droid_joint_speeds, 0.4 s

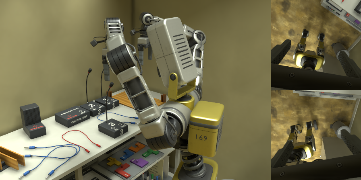R joints -6 137 45 95 -36 110 -142, 302 -264 1320, 0 0 -100, 0 -100 0, 110. L joints 155 9 -114 75 -27 101 -122, 337 17 1322, 1 0 -100, 0 -100 0, 110. Torso joints 438. Base. Camera -221 1042 1688, 38 -85 -35, -91 -41 0

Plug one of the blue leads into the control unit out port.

[0.01, 0.00, 0.00, 0.01, 0.01, 0.00, 0.01, 0.00, 0.01, 0.01, 0.01, 0.02, 0.00, 0.00, 0.01, 0.00, 0.000, 0.219, 0.013, 0.309]
